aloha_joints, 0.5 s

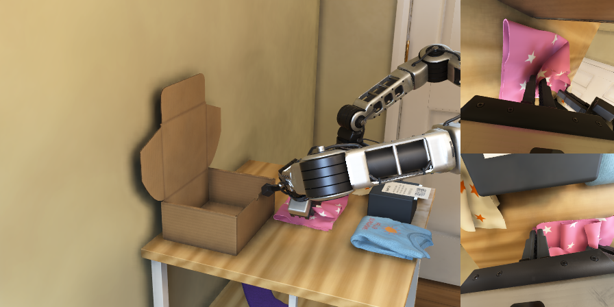R joints 100 6 -119 83 -78 64 -131, 458 -2 41, 4 -2 -100, -39 92 -4, 2. L joints 76 53 -101 97 113 -32 40, 479 130 25, 21 -67 -71, 22 -68 70, 8. Torso joints 359. Base. Camera -257 1237 652, 64 -69 -34, -74 -68 0
[1.326, 0.930, -1.768, 1.688, 1.980, -0.564, 0.706, 0.08, 1.741, 0.105, -2.086, 1.442, -1.365, 1.118, -2.293, 0.02, 0.359, 0.000, 0.000, 0.000]

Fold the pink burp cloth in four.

[1.327, 0.934, -1.767, 1.691, 1.978, -0.565, 0.709, 0.17, 1.800, 0.010, -2.075, 1.444, -1.370, 1.170, -2.111, 0.00, 0.359, 0.000, 0.000, 0.000]
